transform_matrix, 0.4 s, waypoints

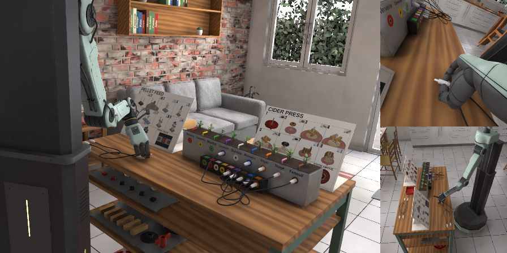R 581 -74 859, 22 -16 -96, -83 -55 -10, 1, tips 21 41 127, 25 68 130, 8 54 75, -14 52 67. Base. Camera -909 -567 1468, 94 18 -28, 20 -98 5
matrix: 0.515 -0.827 0.223 0.581 -0.819 -0.552 -0.157 -0.074 0.253 -0.102 -0.962 0.859; gripper: 0.001; thumb: 0.021 0.041 0.127; index: 0.025 0.068 0.130; middle: 0.008 0.054 0.075; ring: -0.014 0.052 0.067
base: 0.000 0.000 0.000

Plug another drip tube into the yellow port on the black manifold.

matrix: 0.515 -0.827 0.224 0.581 -0.819 -0.552 -0.156 -0.074 0.253 -0.103 -0.962 0.861; gripper: 0.000; thumb: 0.023 0.048 0.125; index: 0.026 0.061 0.126
